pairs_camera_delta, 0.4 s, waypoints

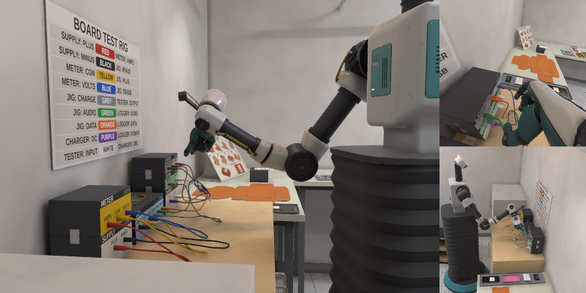R -104 26 1237, -48 86 18, 22 -8 97, 35, tips 15 14 114, 15 84 116, 6 43 74, -10 40 66, -21 39 60. Base. Camera 1198, -1 -100 -8

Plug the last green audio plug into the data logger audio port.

position x=+49 y=-38 z=-1 rotation rx=+1.2 ry=+3.8 rz=+4.3 grip=+5 thumb thumb_x=+0 thumb_y=-5 thumb_z=+2 index index_x=+0 index_y=+1 index_z=+1 middle middle_x=+0 middle_y=+0 middle_z=+0 ring ring_x=+0 ring_y=+0 ring_z=+0 little little_x=+0 little_y=+0 little_z=+0
